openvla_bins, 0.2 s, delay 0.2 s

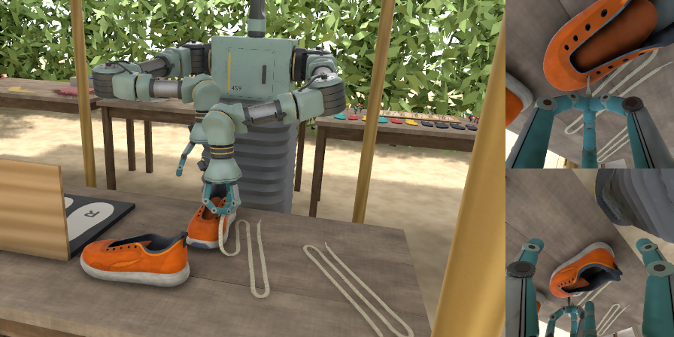R -137 8 1232, 0 97 25, 100 -2 8, 142, tips 0 -82 147, 71 41 147, -71 41 146. L -73 117 1072, 3 97 23, 29 -23 93, 0, tips 0 6 135, 7 -4 135, -5 -4 134. Base. Camera 535, 5 -95 -32

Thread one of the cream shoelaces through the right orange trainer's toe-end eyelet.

128 128 128 128 128 128 255 128 128 128 128 128 128 128 128 128 128 128 128 128 128 128 0 128 128 128 128 128 128 128 128 128 128 128 128
